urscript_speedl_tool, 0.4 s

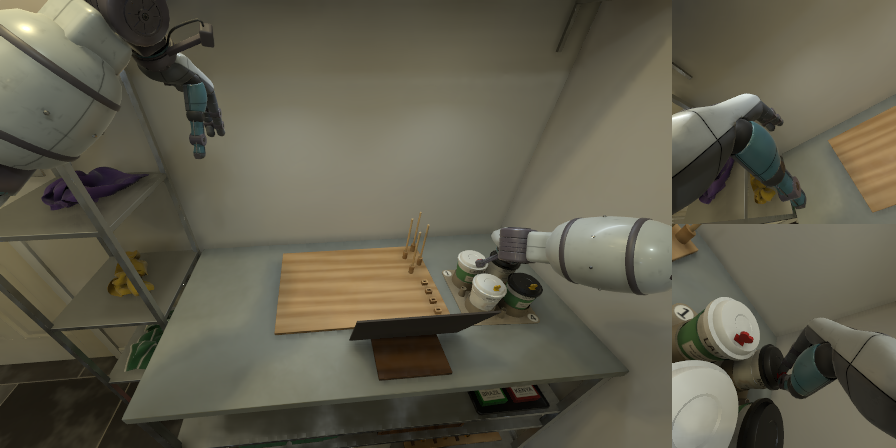R 576 603 644, 58 81 9, 10 -18 98, 0, tips 18 49 152, 24 69 155, 9 56 79. L -277 187 577, 0 100 0, 12 0 -99, 119, tips 22 14 152, 30 -130 154, 6 -130 154. Base. Camera 748, 0 58 81, 100 0 0

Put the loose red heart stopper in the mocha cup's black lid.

speedl(in_tool([-0.020, 0.007, -0.030, 0.00, 0.00, 0.00]), a=5) # right
rq_move(232) # right
set_thumb([0.004, -0.029, 0.003]) # right
set_index([-0.004, 0.031, -0.001]) # right
set_middle([0.000, -0.005, 0.024]) # right
speedl(in_tool([0.000, 0.000, 0.000, 0.00, 0.00, 0.00]), a=5) # left
rq_move(0) # left
set_thumb([0.000, 0.000, 0.000]) # left
set_index([0.000, 0.000, 0.000]) # left
set_middle([0.000, 0.000, 0.000]) # left
set_base([0.000, 0.000, 0.000])
